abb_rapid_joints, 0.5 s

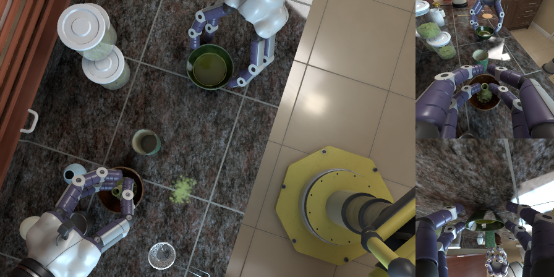R joints 107 11 -94 71 -51 64 49, 760 175 952, -7 61 -79, -99 -11 0, 114, tips 29 -70 235, 29 70 235, -29 72 235, -29 -71 235. L joints -36 101 52 88 -34 82 -155, 648 580 1042, 22 -76 -61, -96 -28 0, 5, tips 29 17 233, 29 -14 232, -29 -21 234, -29 22 234. Torso joints 427. Camera 558 386 1905, 6 -5 -100, -62 -78 0
T_ROB_R: MoveAbsJ [106.8,11.1,-94.5,70.8,-51.0,63.8,48.6], vmax, fine, tool0;
T_ROB_R: g_MoveTo 114.1;
T_ROB_R: Set_thumb [29.5,-69.5,234.6];
T_ROB_R: Set_index [29.5,70.2,234.5];
T_ROB_R: Set_middle [-29.5,71.8,234.6];
T_ROB_R: Set_ring [-29.5,-71.0,234.8];
T_ROB_L: MoveAbsJ [-36.1,100.9,51.7,87.9,-34.3,81.7,-154.7], vmax, fine, tool0;
T_ROB_L: g_MoveTo 5.4;
T_ROB_L: Set_thumb [29.5,17.0,232.5];
T_ROB_L: Set_index [29.5,-14.0,231.6];
T_ROB_L: Set_middle [-29.5,-21.1,233.8];
T_ROB_L: Set_ring [-29.5,21.6,234.0];
Set_torso [426.6];

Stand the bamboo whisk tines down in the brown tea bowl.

T_ROB_R: MoveAbsJ [106.8,11.1,-94.5,70.8,-51.0,63.8,48.5], vmax, fine, tool0;
T_ROB_R: g_MoveTo 114.4;
T_ROB_R: Set_thumb [29.5,-69.8,234.6];
T_ROB_R: Set_index [29.5,70.3,234.5];
T_ROB_R: Set_middle [-29.5,42.6,231.5];
T_ROB_R: Set_ring [-29.5,-44.5,231.7];
T_ROB_L: g_MoveTo 43.3;
T_ROB_L: Set_thumb [29.5,34.2,234.6];
T_ROB_L: Set_index [29.5,-34.3,234.7];
T_ROB_L: Set_middle [-29.5,-35.0,234.8];
T_ROB_L: Set_ring [-29.5,34.5,234.9];
